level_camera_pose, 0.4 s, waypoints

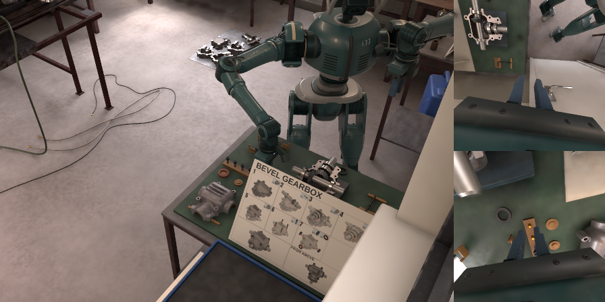R 131 1219 1160, 0 100 0, -59 0 -81, 20. L 544 897 1218, -1 100 0, 71 1 71, 22. Base. Camera 2157, -1 69 72, 100 1 0
R533805540500600500441500419020 L636724555499600500571501571022 B500500500

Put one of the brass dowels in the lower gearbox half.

R533815540500600500442500419020
